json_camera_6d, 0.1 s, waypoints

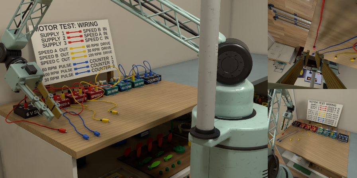R -309 92 1236, 63 71 -31, 57 -15 81, 30. Camera 489, -2 -96 -27
{"arm": {"position": [-0.309, 0.092, 1.236], "rotation": [-0.525, 0.690, 0.499, 0.570, -0.150, 0.808], "gripper": 0.030}}

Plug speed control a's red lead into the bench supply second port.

{"arm": {"position": [-0.302, 0.109, 1.236], "rotation": [-0.444, 0.745, 0.498, 0.519, -0.239, 0.821], "gripper": 0.030}}
